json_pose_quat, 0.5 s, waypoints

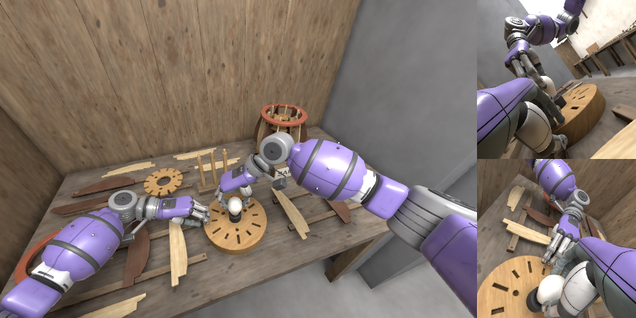R 473 -8 112, 1 -2 -100, 6 100 -2, 38, tips 16 19 124, 24 72 125, 6 73 125, -10 40 59. L 462 98 40, 6 -57 -82, -8 82 -57, 18, tips 15 -30 124, 24 -63 126, 6 -63 125, -10 -40 66. Base. Camera 147 -4 558, 77 -4 -64, -5 -100 0
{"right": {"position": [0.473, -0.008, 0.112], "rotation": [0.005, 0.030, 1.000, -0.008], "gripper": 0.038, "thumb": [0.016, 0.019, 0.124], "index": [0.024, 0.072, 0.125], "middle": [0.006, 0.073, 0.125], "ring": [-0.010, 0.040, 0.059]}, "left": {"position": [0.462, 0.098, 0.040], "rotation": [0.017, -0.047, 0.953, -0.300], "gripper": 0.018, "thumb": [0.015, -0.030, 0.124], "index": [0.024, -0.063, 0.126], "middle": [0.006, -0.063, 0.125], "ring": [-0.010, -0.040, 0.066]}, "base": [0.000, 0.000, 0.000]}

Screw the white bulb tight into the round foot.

{"right": {"position": [0.474, -0.008, 0.111], "rotation": [0.001, 0.518, 0.855, -0.006], "gripper": 0.024, "thumb": [0.017, 0.036, 0.121], "index": [0.023, 0.064, 0.124], "middle": [0.006, 0.064, 0.123], "ring": [-0.010, 0.041, 0.057]}, "left": {"position": [0.461, 0.099, 0.038], "rotation": [0.015, -0.047, 0.952, -0.302], "gripper": 0.017, "thumb": [0.015, -0.030, 0.125], "middle": [0.006, -0.062, 0.126], "ring": [-0.010, -0.041, 0.065]}}
